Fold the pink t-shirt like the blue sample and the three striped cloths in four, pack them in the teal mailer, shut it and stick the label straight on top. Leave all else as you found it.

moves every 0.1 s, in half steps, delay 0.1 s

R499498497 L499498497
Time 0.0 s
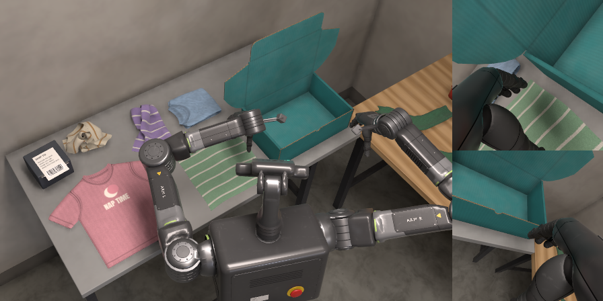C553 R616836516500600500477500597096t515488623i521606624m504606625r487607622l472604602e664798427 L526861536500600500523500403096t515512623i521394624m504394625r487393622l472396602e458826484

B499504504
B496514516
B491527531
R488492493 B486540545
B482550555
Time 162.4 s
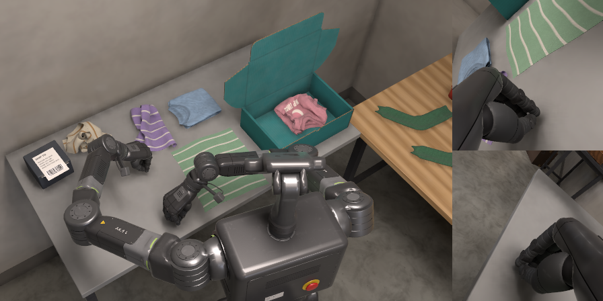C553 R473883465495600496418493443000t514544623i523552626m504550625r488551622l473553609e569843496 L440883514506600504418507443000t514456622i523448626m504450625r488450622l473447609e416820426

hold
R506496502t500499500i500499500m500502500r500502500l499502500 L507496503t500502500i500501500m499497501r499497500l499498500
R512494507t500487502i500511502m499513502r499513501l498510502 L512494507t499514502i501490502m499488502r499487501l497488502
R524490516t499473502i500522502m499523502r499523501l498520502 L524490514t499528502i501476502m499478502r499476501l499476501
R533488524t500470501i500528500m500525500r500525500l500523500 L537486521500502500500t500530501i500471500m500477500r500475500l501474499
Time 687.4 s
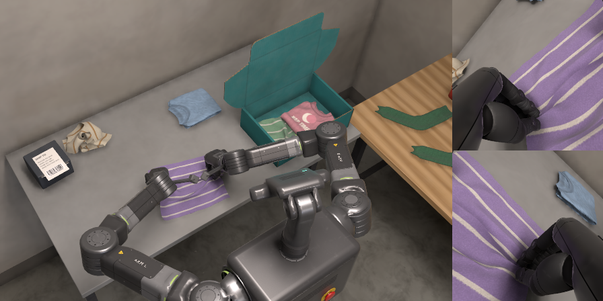C553 R500887513499600502447498585000t515537625i521550625m503549626r488547622l472548609e591828507 L459887495500600502525502403000t516464625i522450626m503451626r487453622l472451609e429817404

L502506496t506450470
hold
R501506498
L503506497
hold
R501506498
R499506497
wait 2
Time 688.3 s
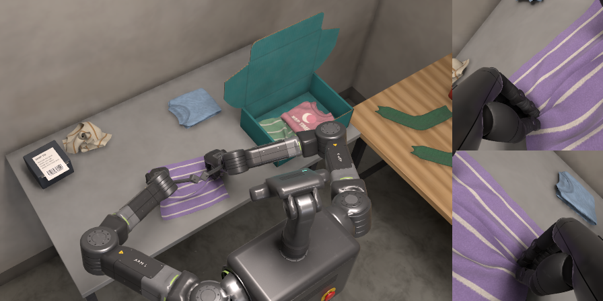C553 R499887513499600502447498585000t515537625i521550625m503549626r488547622l472548609e590828507 L459887496500600502525502403000t516464625i522450626m503451626r487453622l472451609e429817404

hold
R501502498 L503500499
R501496498e501492503 L503496499
R501484498e500486504 L501484498
R501472498 L501472498
R501456498 L499456497
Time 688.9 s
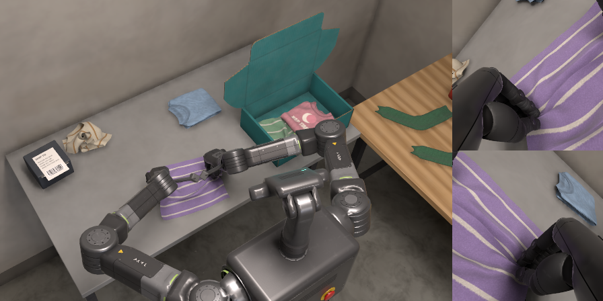C553 R499885513499600501447499585000t515538624i521550626m503549627r488547622l472548609e590826507 L459885496500600501525501403000t516463625i522450626m503451626r487453622l472451609e429816404

R501446498 L501448498502500501500
R499442502502498501500 L498440499
R496440505504498502500 L497440501504500502500
R491438507506496502500 L493438501506496502500e494466493
R487436510505494504500e498466506 L492438503506494502500
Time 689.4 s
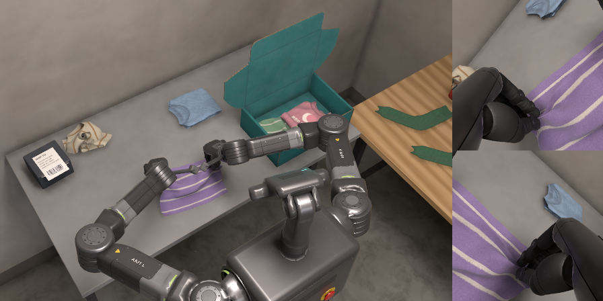C553 R498872514498600503446496584000t515538624i521550626m503549627r488547622l472548609e590821508 L459872496499600504525504403000t516463625i522450626m503451626r487453622l472451609e427809402

R484440513507492505500 L488440504507492503500
R482446517507492505500 L487446505508494501500
R480458518509492506500 L485458505510492502500
R479466520509492506500 L484466508509492504500
R476474522509492506500 L482474512509492504500
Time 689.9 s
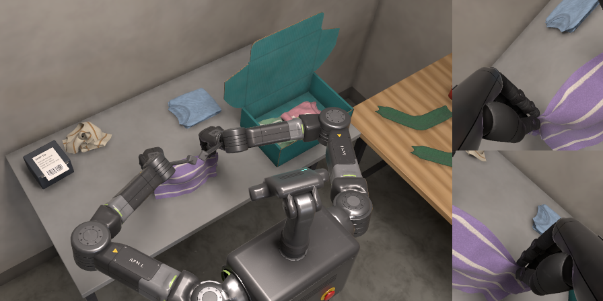C553 R493859519493599510440488579000t515538624i521550626m503549627r488547622l472548609e590815509 L455859499496599511532512406000t516463625i522450626m503451626r487453622l472451609e426804401

R472478527508492507500 L478478517509492504500
R467480532510490508500 L475482520511492505500
R464484535510488508500 L471484523513492505500
R463486539510488508500e483496500 L468486526513492505500
R460490540509490510500e483498500 L467488528511492505500
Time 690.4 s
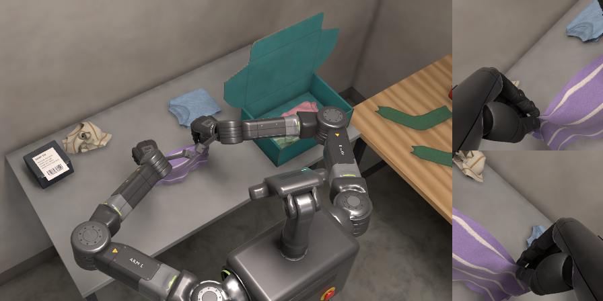C553 R485856527487598515435480573000t516538624i521551626m503549627r488547622l472548609e587814509 L448856504492598519537521410000t516463625i522450626m503451626r487453622l472451609e426805401

R464492535509490510500 L472492525509492504500
R471494529508492507500 L477494519509494504500
R481496520505494504500 L484496513507496503500e504500506
R488496513503496503500 L491496507
L497498503502498501500
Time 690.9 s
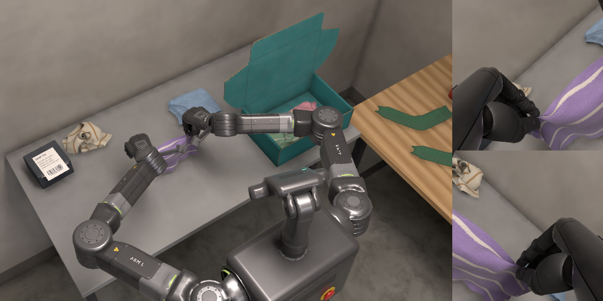C553 R478855534481596519431473568000t516538624i521551626m503549627r488547622l472548609e584814509 L443855509489596525540527413000t516462625i522449626m503451626r487453622l472451609e427805403

hold
R501498498
hold
hold
hold
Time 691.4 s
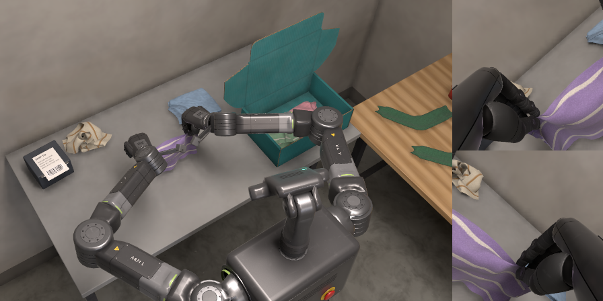C553 R478855534481596519432473568000t516538624i521551626m503549627r488547622l472548609e584815509 L443855509489596525541527413000t516462625i522449626m503451626r487453622l472451609e427806403

hold
hold
hold
hold
hold
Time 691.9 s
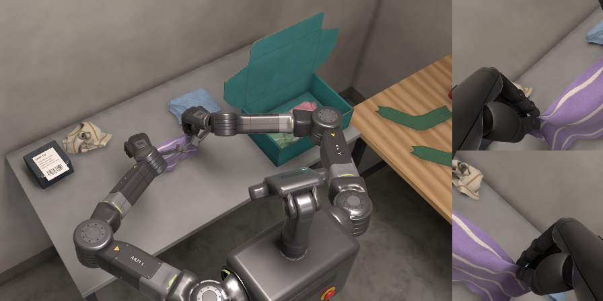C553 R478855534481596519432473568000t516538624i521551626m503549627r488547622l472548609e584815509 L443855509489596525541527413000t516462625i522449626m503451626r487453622l472451609e427806403

hold
hold
hold
hold
hold
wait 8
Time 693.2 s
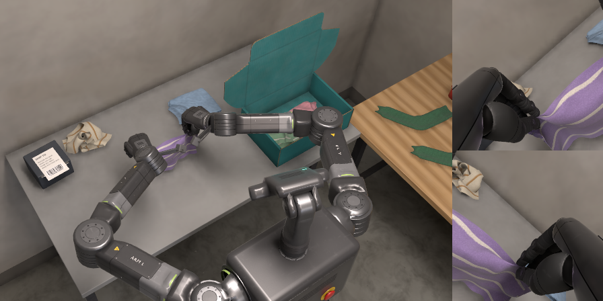C553 R478855534481596519432473568000t516538624i521551626m503549627r488547622l472548609e584815509 L443855509489596525541527413000t516462625i522449626m503451626r487453622l472451609e427806403

hold
hold
hold
hold
hold
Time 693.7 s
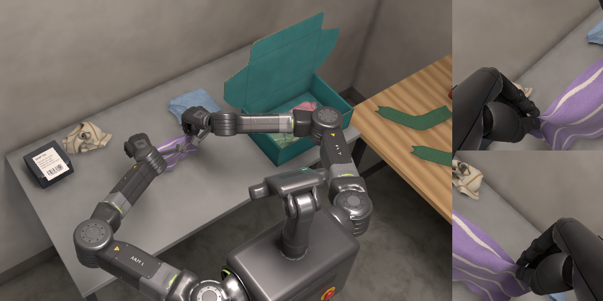C553 R478855534481596519432473568000t516538624i521551626m503549627r488547622l472548609e584815509 L443855509489596525541527413000t516462625i522449626m503451626r487453622l472451609e427806403

hold
hold
hold
hold
hold
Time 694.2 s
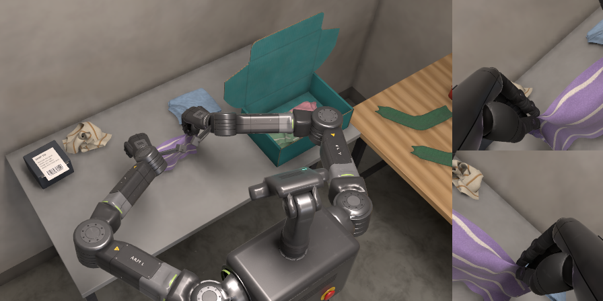C553 R478855534481596519432473568000t516538624i521551626m503549627r488547622l472548609e584815509 L443855509489596525541527413000t516462625i522449626m503451626r487453622l472451609e427806403

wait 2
R504498495502500501500 L502498494502500501500
R506500490 L506500490
R515504480503500503500 L513502479504500502500
R520506472504500506500 L520506472507500503500
R528510462506498507500 L528512462509502506500
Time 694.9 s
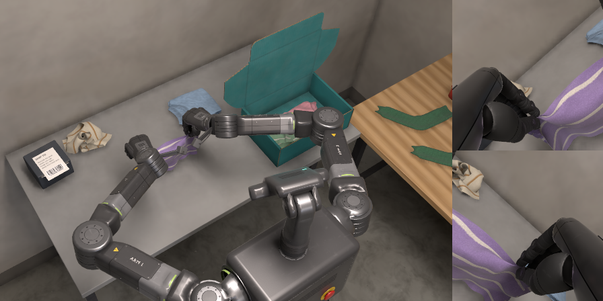C553 R479856532479596521432471567000t516538624i521551626m503549627r488547622l472548609e587816509 L444856507488596527541529413000t516462625i522449626m503451626r487453622l472451609e426807400

R533516457508498507500 L532516455510502506500
R535520452510498508500 L535520452511502505500
R536524450509498510500 L536522450511502505500e490524472
R535524452509498510500e536526495 L535524452511502505500e491526475
R535528452509498510500e535526493 L535528452513502505500e494530474
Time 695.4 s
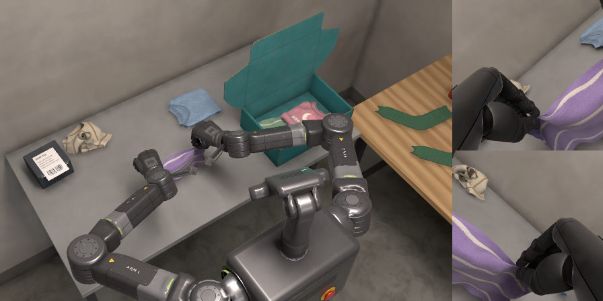C553 R488861520471592528434460563000t516538624i521551626m503549627r488547622l472548609e596823508 L452861495484592536537540416000t516462625i522449626m503451626r487453622l472451609e423813393

R535530452509498510500 L535532452513502505500
R534534453509498510500 L532532453513502505500
R533538455509498510500 L532538455510502506500i495529484
R532538459508498507500 L528540457510502506500
R529540460506500507500 L528540462509500504500e503538486
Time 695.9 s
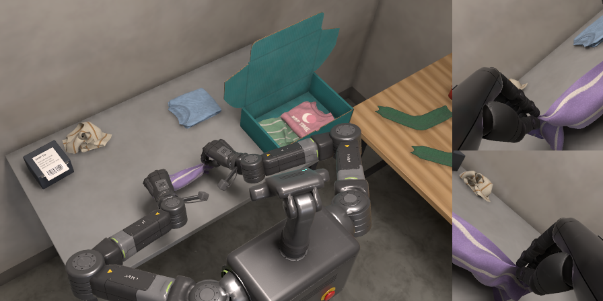C553 R495868511464587533436451559000t516538624i521551626m503549627r488547622l472548609e604832504 L459868486481587545534549420000t516462625i522449626m503451626r487453622l472451609e423823387

R526540463506500507500 L528540464507500503500e505536489
R521536470 L523536470506500502500e506530491
R516528476503500503500 L517530474506500502500
R511520483 L511520483
R507514488502500501500 L507514488
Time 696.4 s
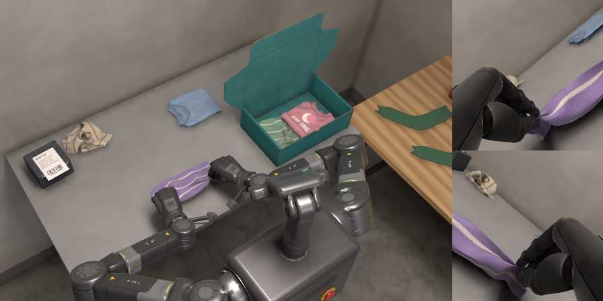C553 R500877503460584537438446557000t516538624i521551626m503549627r488547622l472548609e607838501 L464877478479584550533554423000t516462625i522449626m503451626r487453622l472451609e424831385

R504506495
hold
hold
hold
hold
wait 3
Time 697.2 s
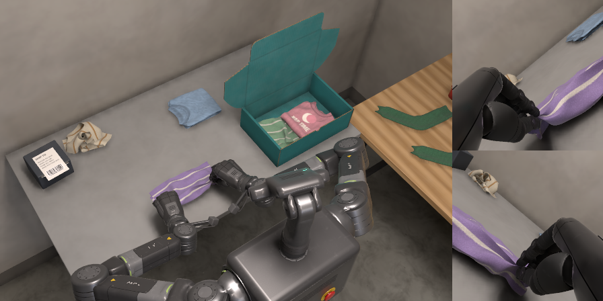C553 R500879503460584537438446557000t516538624i521551626m503549627r488547622l472548609e608839500 L465879478479584550533554423000t516462625i522449626m503451626r487453622l472451609e424831385

hold
hold
hold
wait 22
R501498498
R502500496e498494504 L503500497
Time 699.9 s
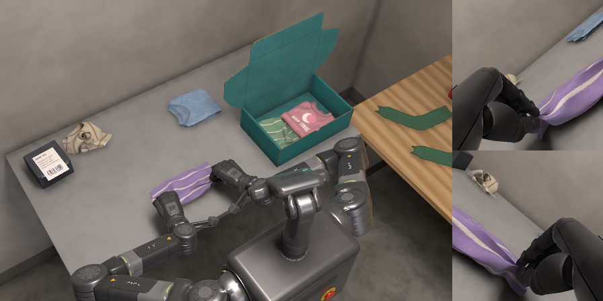C553 R500879503460584537438446557000t516538624i521551626m503549627r488547622l472548609e608839500 L465879478479584550533554423000t516462625i522449626m503451626r487453622l472451609e424831385

R502504494499500497500 L504504495498500499500
R506508491496500494500 L506508491494500498500
R507512488492500493500 L506512490491500496500
R509514489492500493500 L509514489489500495500
R509514489492500493500 L509514489489500495500
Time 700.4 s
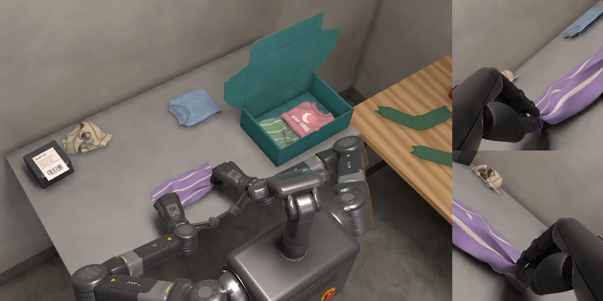C553 R502882500464587533436451559000t516538624i521551626m503549627r488547622l472548609e607838501 L466882475481587545534549420000t516462625i522449626m503451626r487453622l472451609e425831385

R506512490494500493500 L508510490493500497500
R505506493 L505506493494500498500
R502502496499500497500
L501500498
R501498498
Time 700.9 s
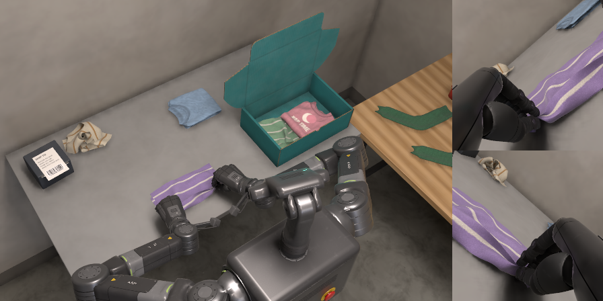C553 R503883499467589531435455561000t516538624i521551626m503549627r488547622l472548609e607838501 L467883474482589542535545418000t516462625i522449626m503451626r487453622l472451609e425832385

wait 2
Rt505541476i498478488m502487492r499502500l500502500 Lt505456474i496526487m502512493r500498500l500499500
R501500498499500497500t502519491i499497497m501503497r498512501l498510502 L501498498498500499500t502477489i498507496m501497498r499487502l498489502
R502500496495500496500t500489500i500517501m500524502r499523502l498522502 L503500497494500498500t499508499i499483501m500476502r499478501l498476501
R502500494494500493500t499475501i500525500m500525501r499530501l500527500 L503500497493500497500t498524500i499475499m499474500r500477500l500475500
R502500494492500493500t500470501i500526499m501518498r501520499 L504500495489500495500t499531501i500475498m500479499r501480499e497486507
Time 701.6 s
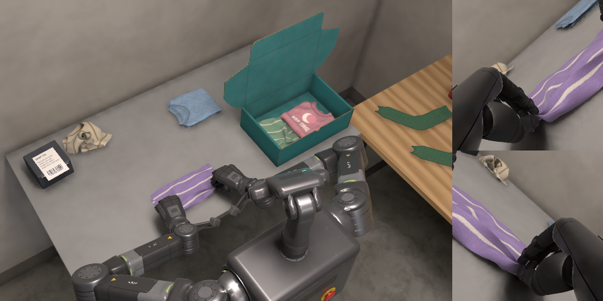C553 R503884499469591529434458562021t515531624i521565626m503569628r486570624l470569611e606838501 L468884474483591539536542417019t515467624i521435626m504431627r487433623l470429611e425831386

R504500495491500490500t500483500i500514499m501510497r501509498 L505498493488500493500t500519500i500486499m500490498r501489499l502491499
R504498495489500489500t500496500i500504500m500505499l501505499 L505498493486500492500t500505500i500496500r501494499l501495499
R505496493490500487500t500501500 L505498493485500494500
R504496491490500487500i500499500 L505496493485500494500t500499500
R504494491488498487500 L505494493485500494500
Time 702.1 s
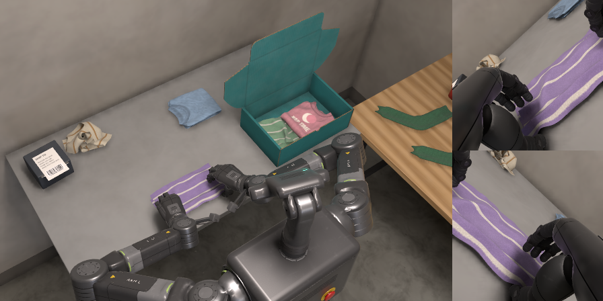C553 R504884497478595521430469565048t515515624i521579626m504579625r487579622l472581609e605835503 L469884472488595528538530412048t515485625i521422625m504422625r488421621l472420609e424828387

R504492491488498487500 L505492493485502494500
R505488493490498487500 L506490491483502493500
R504488495489498489500e492476510 L502488494485502494500e494472509
R502486496491496490500 L502486496487504495500
R501482498491494490500 L500480500489506495500
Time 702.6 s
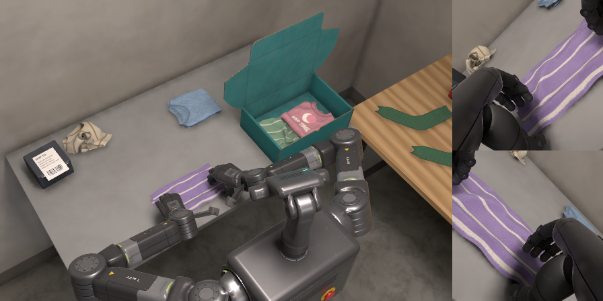C553 R505882496486598512427482566048t515515624i521578625m504579625r487579622l472581609e603830505 L470882471493598517538518409048t515485624i521422625m504421625r488421621l472420609e423822389

R498476499493492491500 L500476500489508495500
R499470502492490493500 L499470502491510496500
R497466501494488493500 L499466502491512496500
R497466503496488494500 L499468502493512497500
R497470503497490497500 L498472504496510498500
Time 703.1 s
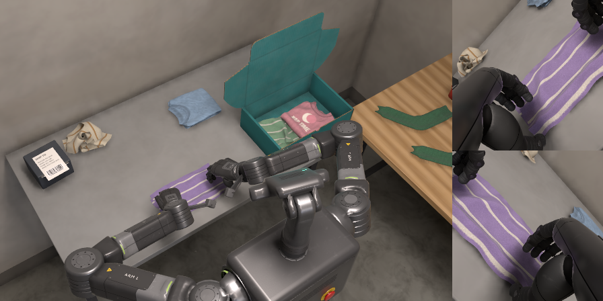C553 R505876496493600506421491560048t515515624i521578625m504579625r487579622l472581609e602824507 L470876471497600509531509405048t515485624i521422625m504421625r488421621l472419609e422816389

R499480502499494497500 L497480503498506499500
R499486502499496497500 L497486501498504499500
hold
L501496498
hold
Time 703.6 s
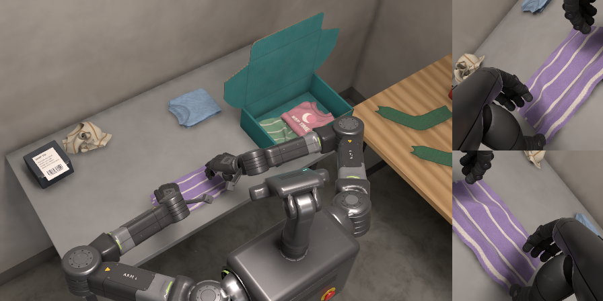C553 R504873497495600504418493557048t515515624i521578625m504579625r487579622l472581609e602822507 L469873472498600507526507404048t515485624i521422625m504421625r488421621l472419609e422813388

hold
R503498499500498500500 L499496502500502500500
R503496499500494500500 L496496505500506500500
R503496499500490500500 L492496510500512500500
R502494496500484500500 L489496515500516500500
R502494494500478500500 L487496521498522499500
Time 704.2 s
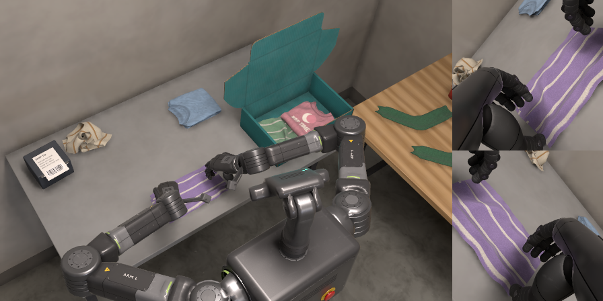C553 R505872496495600503414494550048t515515624i521578625m504579625r487579622l472581609e604821507 L467873474499600507518507402048t515485624i521422625m504421625r488421621l472419609e421812388

R500494494500472500500 L484494528498526499500e500478504
R502494496498470499500 L483494532498530499500
R500494494499468497500 L484494534500534500500
R500496494499466497500e507478503 L485496533500536500500
R500498494499464497500 L487496531498536499500
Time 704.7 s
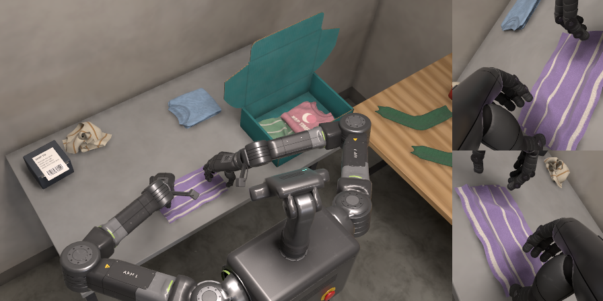C553 R505872495496600502404495528048t515515624i521578625m504579625r487579622l472581609e607818507 L464872482500600505494505400048t515485624i521422625m504421625r488421621l472419609e421808389

R500498496498464499500 L490496530497534501500
R498496495500464500500 L495494528499534502500
R496496494500466500500 L496496524499534502500
R495498491501466498500 L499498523500536500500
R492500488501464498500 L503500525500538500500
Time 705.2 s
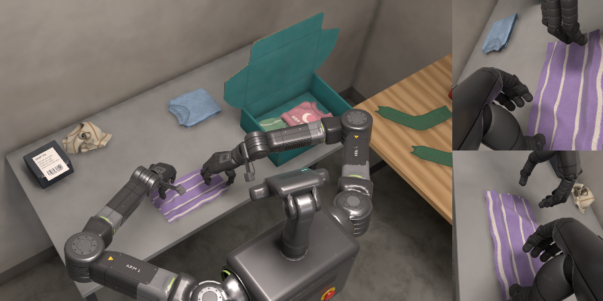C553 R504872494496600500400496499048t515515624i521578625m504579625r487579622l472581609e606815508 L462872489501600503465503406048t515485624i521422625m504421625r488421621l472419609e423806395

R486500486501460498500 L508500527499540502500e516516535
R479500483501460498500 L513502527499540502500e519518542
R476502479501460498500 L517502528499540502500
R473506476501462498500 L521506528497538501500
R471506475501464498500 L523506529499536502500
